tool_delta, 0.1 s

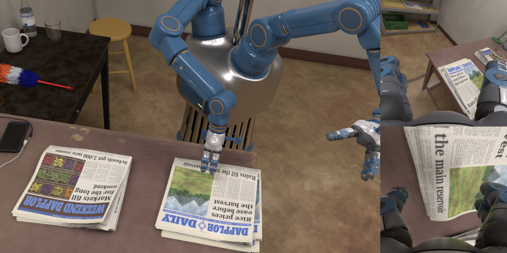R 171 987 908, -4 98 -17, -22 -18 -96, 99, tips 0 -62 116, 15 60 117, -15 60 117. L 521 743 728, -71 31 -63, -70 -36 61, 115, tips 0 72 116, 15 -71 117, -15 -71 117. Camera 1833, 7 68 73, 100 -10 0

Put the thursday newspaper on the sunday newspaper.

R511501507502500501501t500500500i500500500m500500500 L500500500
